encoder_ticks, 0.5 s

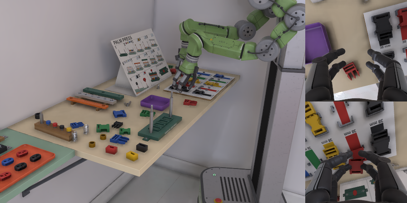R joints -12 -55 87 66 43 -122 6, 362 -132 68, -1 1 -100, 66 75 0, 12, tips 18 -15 145, 18 13 145, -18 16 146, -18 -17 146. L joints -18 -63 85 75 36 -98 99, 375 75 68, 21 -18 -96, -63 -78 1, 54, tips 18 35 147, 18 -35 147, -18 -35 146, -18 35 147. Torso joints 743. Base. Camera 412 1773 657, 6 -93 -37, -100 -8 4
1907,1425,3042,2797,2537,655,2115,12,18,-15,145,18,13,145,-18,16,146,-18,-17,146,1845,1333,3013,2897,2459,930,3172,54,18,35,147,18,-35,147,-18,-35,146,-18,35,147,743,0,0,2048

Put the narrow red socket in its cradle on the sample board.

1737,1276,2973,2975,2620,633,2123,0,18,-2,140,18,-4,137,-18,-6,135,-18,5,136,1864,1412,2677,3224,2356,951,3473,55,18,35,147,18,-36,147,-18,-35,147,-18,35,147,744,0,0,2048
